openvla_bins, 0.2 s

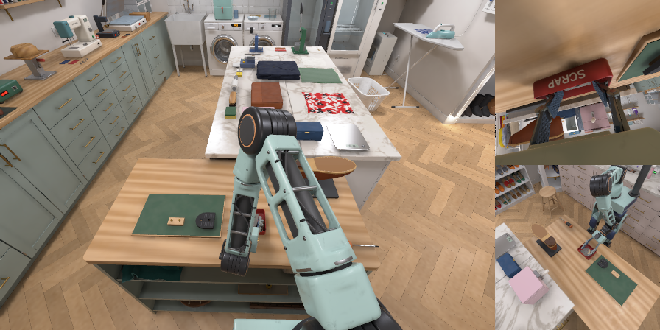R 5 211 846, 13 -14 98, -99 -12 11, 72. Base. Camera 765, 0 -72 -69

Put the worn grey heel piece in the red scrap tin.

128 127 127 128 128 128 142 128 128 128
